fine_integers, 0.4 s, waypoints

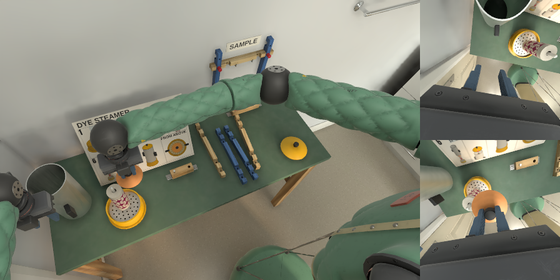R 672 371 300, 0 0 -100, -23 -97 0, 23. L 668 619 309, -1 0 -100, -22 -97 0, 40. Base. Camera 278 401 1051, 39 -36 -85, -60 -80 6
67207,37115,30018,31170,-3635,-39,2253,66810,61932,30946,31186,-3544,-79,3962,0,0,0

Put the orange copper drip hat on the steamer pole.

67219,38162,31095,31193,-3638,-26,0,66765,63270,31182,31219,-3549,-75,3962,-4,12,11
